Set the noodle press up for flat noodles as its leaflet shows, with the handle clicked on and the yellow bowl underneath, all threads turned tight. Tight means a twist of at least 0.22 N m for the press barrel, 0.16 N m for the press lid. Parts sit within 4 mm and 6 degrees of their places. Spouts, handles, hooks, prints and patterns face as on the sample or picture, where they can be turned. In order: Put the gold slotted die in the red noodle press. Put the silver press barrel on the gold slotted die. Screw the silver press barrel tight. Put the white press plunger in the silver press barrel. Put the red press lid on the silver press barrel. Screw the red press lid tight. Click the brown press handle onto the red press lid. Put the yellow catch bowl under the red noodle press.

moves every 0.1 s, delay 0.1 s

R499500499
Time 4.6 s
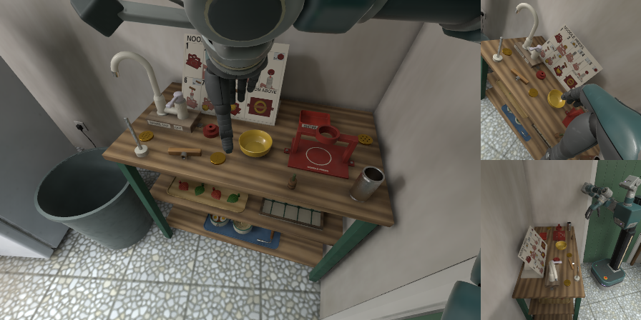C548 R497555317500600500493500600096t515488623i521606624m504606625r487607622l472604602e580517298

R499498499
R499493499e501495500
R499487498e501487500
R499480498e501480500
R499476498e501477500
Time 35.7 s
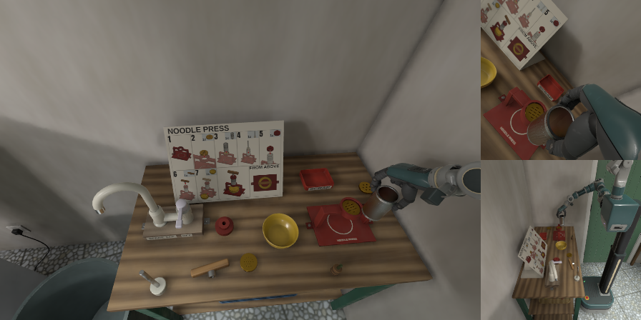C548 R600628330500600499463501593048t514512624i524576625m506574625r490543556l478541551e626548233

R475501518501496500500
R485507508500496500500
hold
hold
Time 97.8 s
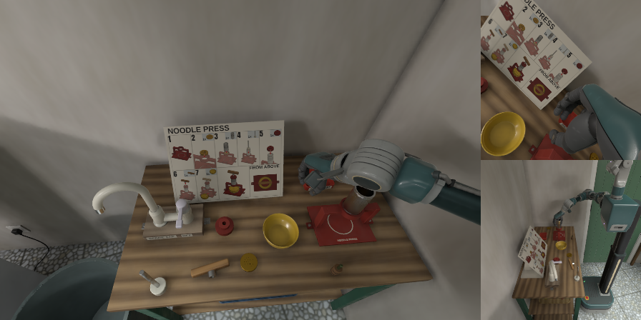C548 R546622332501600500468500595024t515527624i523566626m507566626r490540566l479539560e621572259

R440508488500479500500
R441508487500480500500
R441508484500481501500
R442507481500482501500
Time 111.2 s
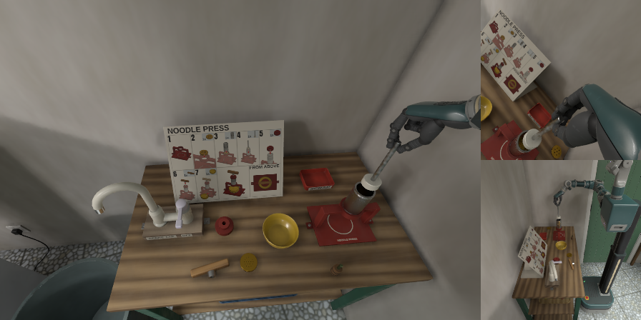C548 R593589336492600503458494591002t514538624i524556627m506553624r490543556l478542551e626551235

R498505499
R498506499
R497506498
R497504498
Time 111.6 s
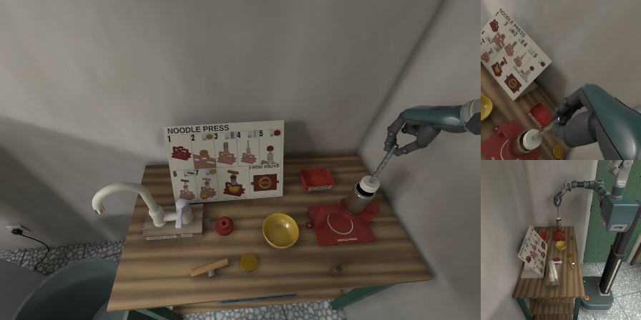C548 R593592336492600503458494591002t514538624i524556627m506553624r490543556l478542551e626551235

R498502498
hold
hold
hold
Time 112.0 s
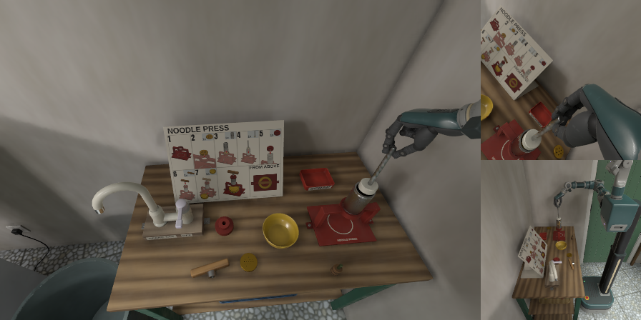C548 R592593336492600503458494591002t514538624i524556627m506553624r490543556l478542551e626551235

R498500499
R498501499
R498503499
R499504500
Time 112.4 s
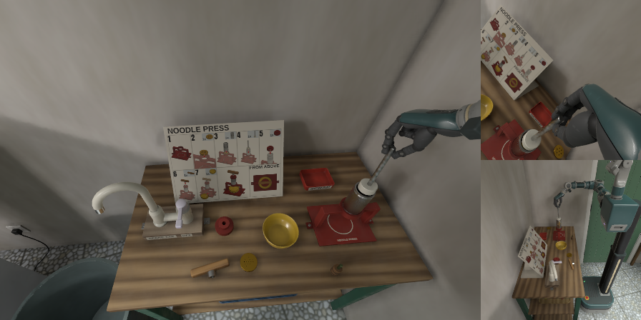C548 R592594336492600503458494591002t514538624i524556627m506553624r490543556l478542551e626551235

R498505500
R498504499
R498503499
R499502499
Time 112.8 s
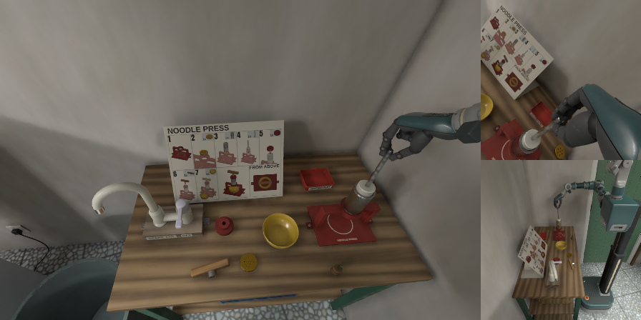C548 R592596336492600503458494591002t514538624i524556627m506553624r490543556l478542551e626551235

hold
hold
hold
R499509498
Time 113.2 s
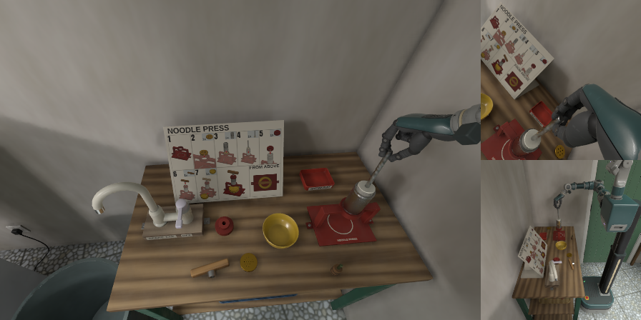C548 R592596337492600503458494591002t514538624i524556627m506553624r490543556l478542551e626551235

R499522497
R500534496
R500538497
R500538497
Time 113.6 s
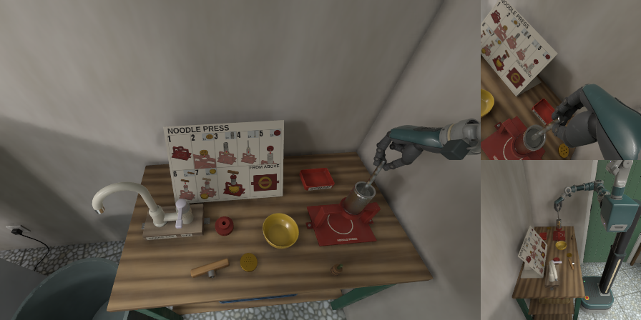C548 R593606336492600503458494591002t514538624i524556627m506553624r490543556l478542551e626551235

R500534497
R500525497
R499517498
R499508499
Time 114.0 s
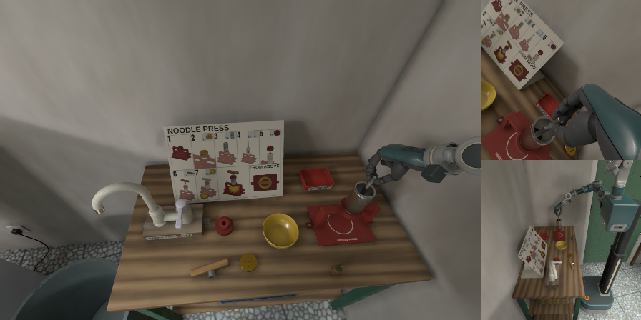C548 R593619335492600503458494591002t514538624i524556627m506553624r490543556l478542551e626551236

hold
Rt505510497i498487495
hold
hold
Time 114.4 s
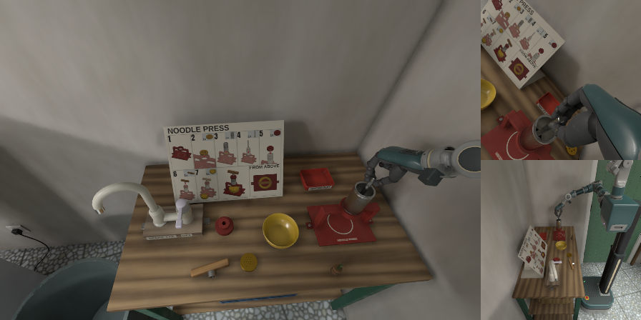C548 R593620336492600503458494591002t514538624i525556626m506553624r490543556l478542551e626552237

R498500499t502505498i498494498
R498500499500501500500t500501500i499501500
R498500498500500500500t500499500i499502500m500501500
R498499498500499500500t501499500i499502500m500502500
